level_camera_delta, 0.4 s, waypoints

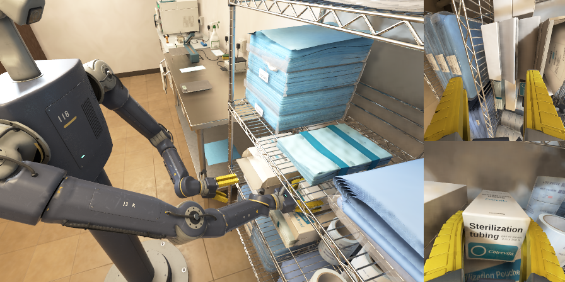R 382 721 554, 97 4 24, 24 0 -97, 93. L 65 819 672, 89 39 26, 37 -92 10, 110. Camera 1547, -3 61 79, 100 4 0

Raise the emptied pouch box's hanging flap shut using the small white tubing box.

R456491485501499497491 L535494510500500500500
